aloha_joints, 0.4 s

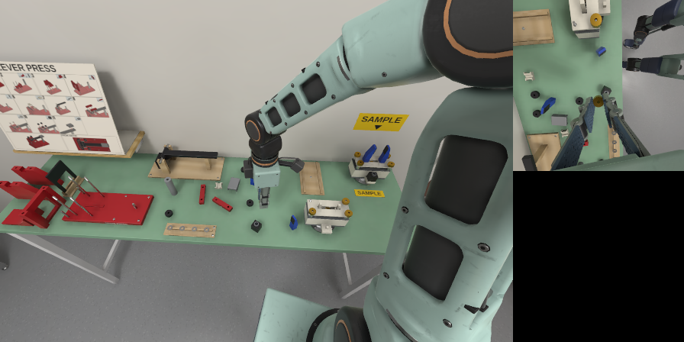R joints -8 22 34 123 -18 40 -60, 338 239 151, 0 0 -100, -91 -41 0, 20. Torso joints 430. Base. Camera -6 157 711, 61 18 -77, 29 -96 0
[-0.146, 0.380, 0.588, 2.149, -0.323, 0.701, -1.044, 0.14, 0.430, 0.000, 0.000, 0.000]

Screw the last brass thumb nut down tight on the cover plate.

[0.183, 0.405, 0.758, 2.173, -0.433, 0.718, -1.925, 0.09, 0.430, 0.000, 0.000, 0.000]
